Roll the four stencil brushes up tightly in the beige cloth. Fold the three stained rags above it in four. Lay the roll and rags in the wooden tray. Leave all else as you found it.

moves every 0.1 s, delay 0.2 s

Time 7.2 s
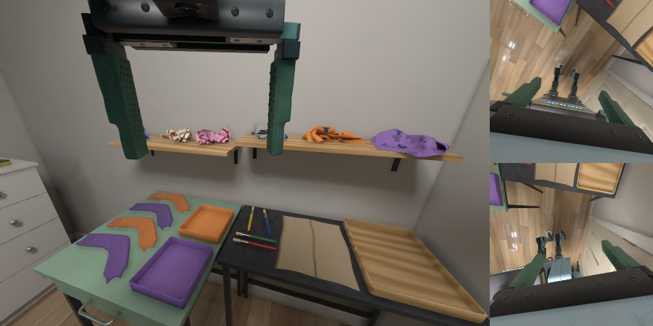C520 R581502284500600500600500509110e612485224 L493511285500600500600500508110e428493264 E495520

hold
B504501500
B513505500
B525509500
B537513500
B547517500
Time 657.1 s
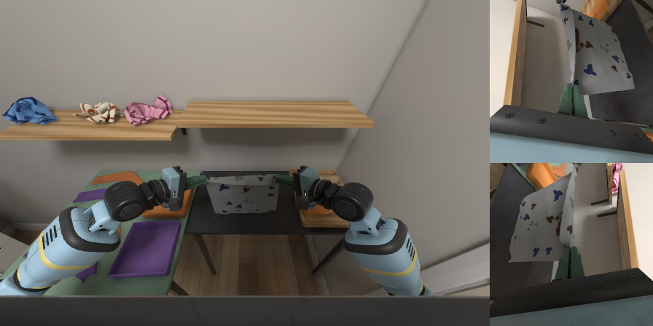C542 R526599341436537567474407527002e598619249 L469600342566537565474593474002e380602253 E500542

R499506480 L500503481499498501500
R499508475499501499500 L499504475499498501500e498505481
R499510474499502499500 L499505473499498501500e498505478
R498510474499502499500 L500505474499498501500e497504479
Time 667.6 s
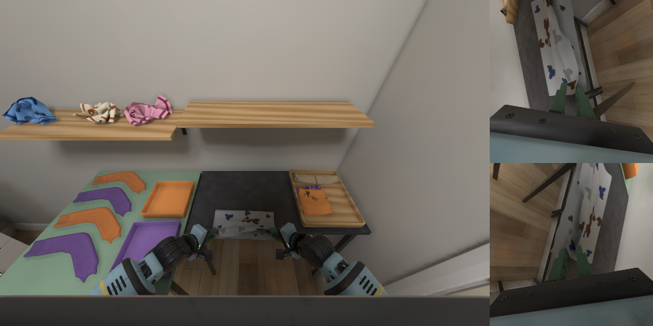C542 R528665326454568556456427553018e594625230 L471665327544568560460574445018e396619236 E500542

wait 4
R502497498 L498497498
R504494495 L496494495
R507491492 L494491491
R508488490 L493488489
R509484491499501501500e508497490 L495485490501499499500
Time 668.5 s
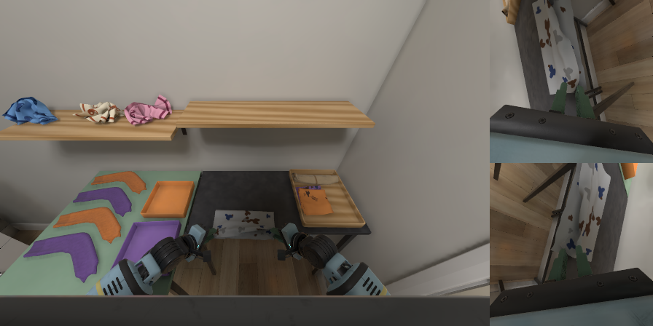C542 R529663325454568556456427553018e595624229 L470663325544568559460574445018e395619235 E500542

R509483493499502502500 L498485491502499498500
R505489496 L500491494
hold
hold
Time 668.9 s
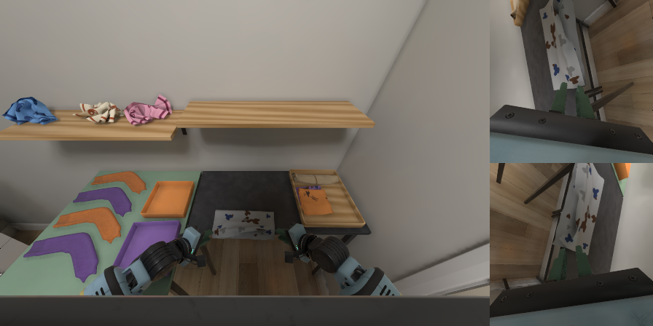C542 R533656321454568556459427554018e599623225 L468657321544566561462575446018e391617231 E500542

hold
hold
Le494495506
Le486488515
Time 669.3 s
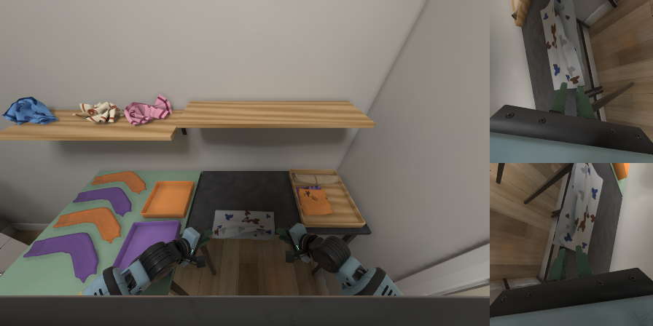C542 R533656321453568556459427554018e599622224 L468657321544566561462575446018e391616230 E500542

L499500500e482484520
L499500500500499500500e483484521
Le485484520
Le487484520
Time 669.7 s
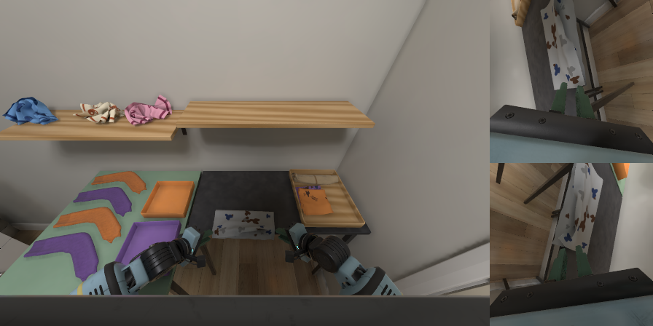C542 R533656321453568556459427554018e599623224 L468657321544566561462575446018e384611238 E500542

L499500500e488483520
Le489484520
Le491484520
L499500500e493484520
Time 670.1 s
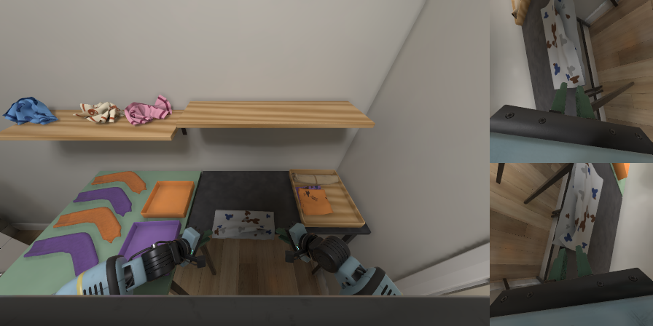C542 R533656322453568556459427554018e599623225 L468657321544566562462576446018e380606245 E500542

R500499500 Le494484519
Le495485519
Le497485519
Le498484519
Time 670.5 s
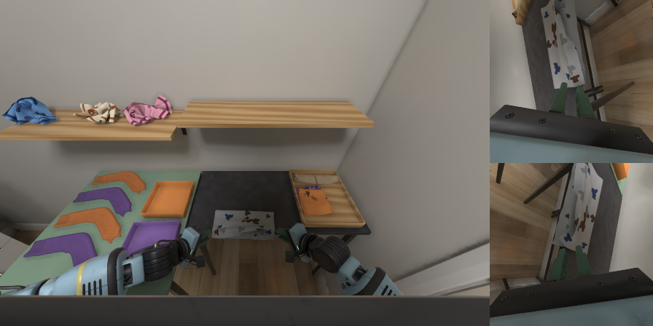C542 R533656321453568557459427554018e599622224 L468657321544566561462575446018e377599253 E500542

L500499501e499484519
L500500501500500500500e499485519
R500500500499500500527 L500500500500500500534e500486518
R504489500498502503500 L503492497503498498500e500493507
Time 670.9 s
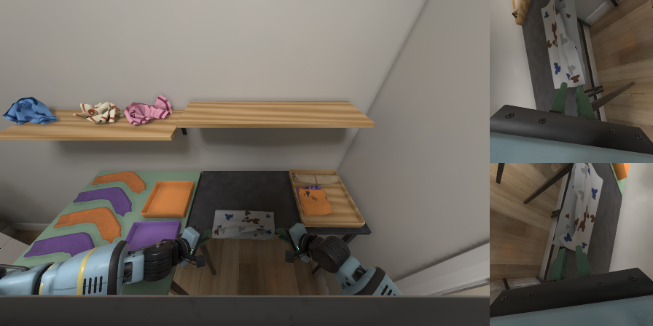C542 R533656321453568556459427554018e599623225 L468657321544566561462575446018e376592261 E500542

R508477501497504506500 L508483493507496496500e500504495
R509474502496506507500 L515484491509495494500
R508476504495506508500 L521489493511494494500
R508477507495507509500 L526493496512493494500
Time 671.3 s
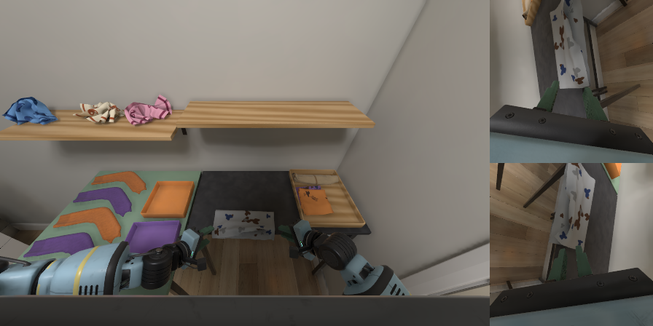C542 R535650321452567556465427558019e601622225 L470652319544560567467580450052e376589264 E500542

R507480509494507510500 L530498497513493494500
R506481510494507510500e497501506 L532500497513493494500
R506481510494507510500e496502506 L531500496513493494500
R506482509494507510500 L531500496514493493500
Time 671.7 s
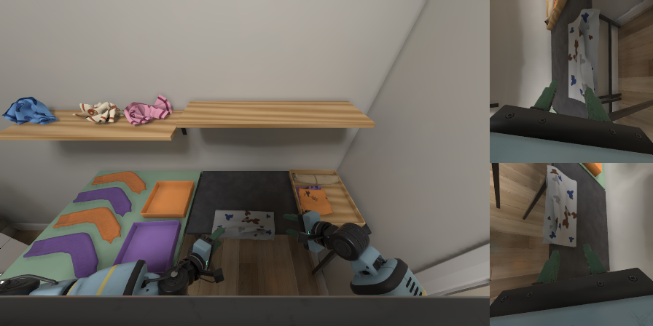C542 R539640325448565556484429568045e601621227 L483650317541540582482592465052e388606259 E500542

R506483509494507510500 L531502495513493494500
R506483510494507510500 L533503497513492495500e544526494
R505485510494506511500 L537505499513492496500e551523497
R505486510493506511500 L539507500513493497500e555520496
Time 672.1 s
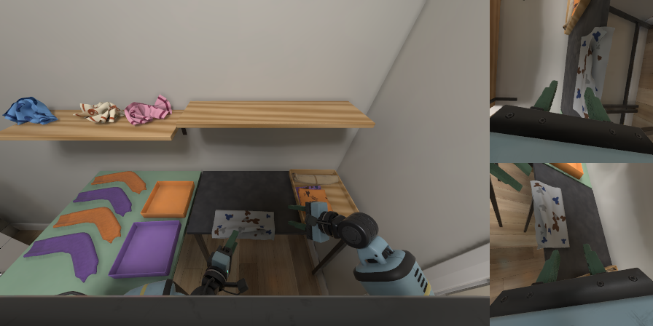C542 R541633329445562556500433575045e601622230 L495650315534522591493598480052e400616255 E500542

R505486510493506510500 L539508501513492497500e558517495
R505487510493505510500 L538509500513492497500e562512495
R505487510493505510500 L539509500513493497500e565506495
R504489509494505509500 L532506500510494497500e556501497
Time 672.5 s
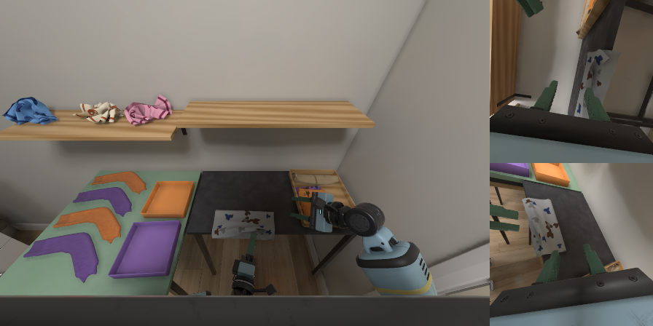C542 R543626333439559554519445581045e599622235 L514654315522498598500600502052e431626252 E500542

R503493506495504506500 L523506499507495498500e544497500
R501495503498502503500 L512504500504497499500e526497502
hold
hold
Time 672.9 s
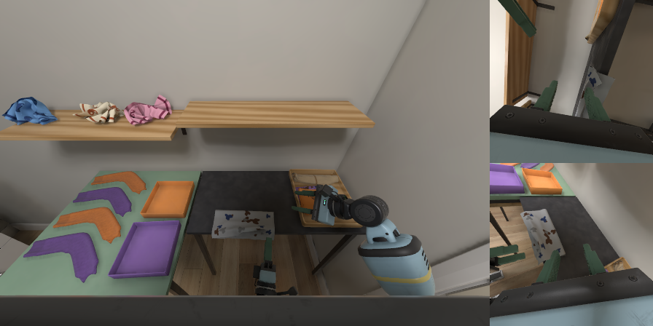C542 R545622336437556554528452583045e598622238 L525656315514485598503599515052e450626252 E500542

R500500500
hold
hold
Re494502500 L500500500
Re484507499
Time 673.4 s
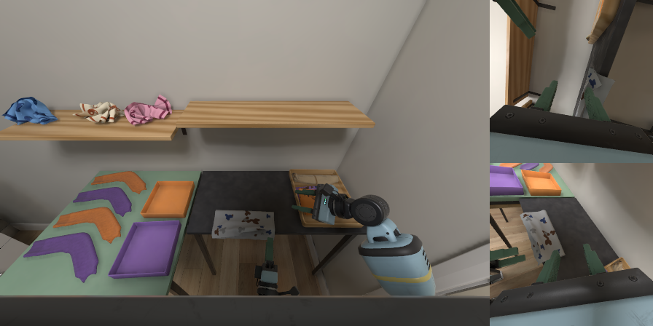C542 R545622336437556554529452583045e598622238 L525656315514486598503599514052e450626252 E500542

Re475510500
Re471511500
R500500500e470509501
Re475506502
